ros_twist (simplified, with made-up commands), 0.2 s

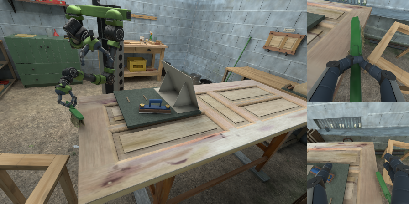R 558 505 1160, 44 69 -57, 84 -54 0, 124, tips 0 -71 146, 12 70 147, -12 70 146. L 634 311 858, 31 72 -61, 90 -43 -5, 1, tips 0 10 142, 12 3 138, -12 -20 147. Base. Camera 1094 1066 1373, -79 -34 -51, -44 89 10

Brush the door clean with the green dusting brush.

right_twist: {linear: {x: 0.002, y: -0.001, z: 0.000}, angular: {x: 0.00, y: 0.00, z: 0.00}}
right_gripper: {position: 0.124}
right_thumb: {thumb_x: 0.000, thumb_y: 0.000, thumb_z: 0.000}
right_index: {index_x: 0.000, index_y: 0.000, index_z: 0.000}
right_middle: {middle_x: 0.000, middle_y: 0.000, middle_z: 0.000}
left_twist: {linear: {x: 0.046, y: -0.045, z: 0.095}, angular: {x: 0.00, y: 0.00, z: 0.00}}
left_gripper: {position: 0.000}
left_thumb: {thumb_x: 0.000, thumb_y: 0.000, thumb_z: 0.000}
left_index: {index_x: 0.000, index_y: 0.000, index_z: 0.000}
left_middle: {middle_x: 0.000, middle_y: 0.000, middle_z: 0.000}
cmd_vel: {linear: {x: 0.000, y: 0.000}, angular: {z: 0.00}}
